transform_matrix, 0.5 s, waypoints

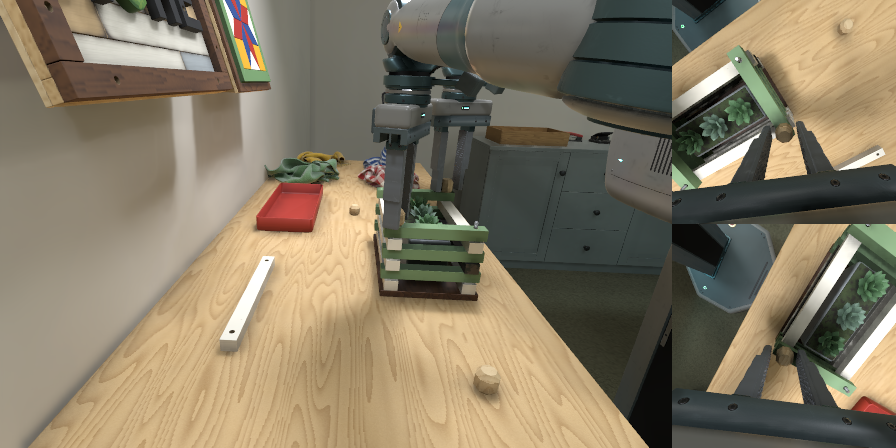R 435 -111 935, 0 0 -100, 93 37 0, 40. L 563 98 935, 0 0 -100, 40 92 0, 40. Base. Camera 644 652 1127, 2 -94 -35, -100 -3 3
right matrix: -0.371 0.929 0.001 0.435 0.929 0.371 0.001 -0.111 0.000 0.002 -1.000 0.935; gripper: 0.040
left matrix: -0.915 0.403 0.002 0.563 0.403 0.915 -0.003 0.098 -0.003 -0.002 -1.000 0.935; gripper: 0.040
base: 0.000 0.000 0.000

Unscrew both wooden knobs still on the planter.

right matrix: -0.723 0.691 0.000 0.436 0.691 0.723 0.002 -0.111 0.001 0.001 -1.000 0.935; gripper: 0.000
left matrix: -1.000 -0.020 0.002 0.563 -0.020 1.000 -0.002 0.098 -0.002 -0.002 -1.000 0.935; gripper: 0.000
